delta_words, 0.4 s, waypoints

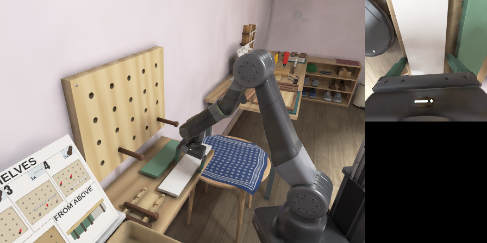R 39 721 929, -14 99 7, -89 -16 43, 110. Base. Camera 743, 1 47 88, 100 -2 0

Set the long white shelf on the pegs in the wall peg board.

R left 1 down 1 close 40
